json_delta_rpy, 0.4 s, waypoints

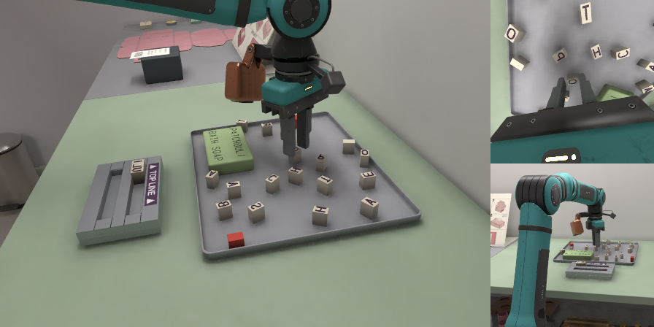R 791 92 40, 0 0 -100, -68 -73 0, 26. Camera 769 -464 349, -10 85 -52, 99 7 -8

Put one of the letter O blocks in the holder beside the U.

{"arm": {"position": {"x": 0.1, "y": -0.3, "z": -10.0}, "grip": 0.00}}
